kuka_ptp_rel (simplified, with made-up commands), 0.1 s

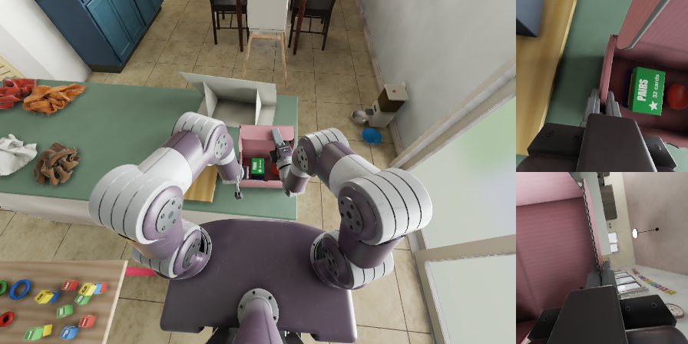R joints -20 19 84 74 3 -92 -91, 501 -37 219, 95 30 7, -7 -1 100, 8. L joints -18 13 79 81 23 -24 -4, 418 107 51, 50 0 -86, 1 -100 1, 13. Torso joints 753. Base. Head 3 62. Camera 6 4 829, 47 2 -88, 5 -100 0

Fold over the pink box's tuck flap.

R: PTP_REL {A1 -0.21, A2 -3.80, A3 0.27, A4 3.83, A5 0.02, A6 2.25, A7 0.67}
R: GRIP(8.2)
L: PTP_REL {A1 -0.21, A2 -0.20, A3 -0.01, A4 0.25, A5 0.22, A6 -0.08, A7 -0.01}
L: GRIP(9.5)
